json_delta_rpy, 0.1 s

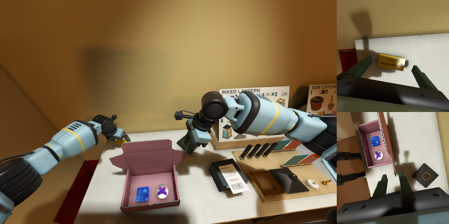R 440 -118 988, 0 30 -95, 100 -2 0, 31. L 667 239 803, 28 -9 -96, -32 -95 0, 110. Base. Camera 172 -10 1380, 79 -9 -61, -12 -99 0

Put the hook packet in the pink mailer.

{"left": {"position": {"x": 2.2, "y": -0.4, "z": -12.2}, "rotation": {"roll": 0.0, "pitch": 0.0, "yaw": 1.0}}}
